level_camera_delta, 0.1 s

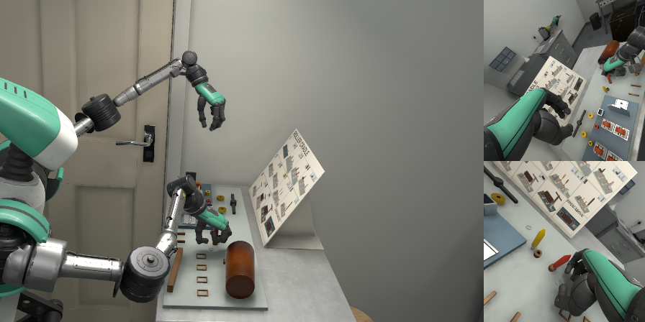R -9 760 1293, 0 100 0, 96 0 27, 12, tips 17 28 106, 18 66 107, 6 43 74, -10 40 66, -22 39 59. L -59 484 1583, 0 100 0, -87 0 50, 18, tips 15 -30 124, 24 -63 126, 6 -63 125, -10 -41 66, -21 -39 60. Base. Camera 1648, 4 35 93, 99 -10 0

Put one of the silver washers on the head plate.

R500500500500500500502t500499500i500501500m500500500r500500500l500500501 L500500500500500500501t500500500i500499500m500500500r500500500l501500500
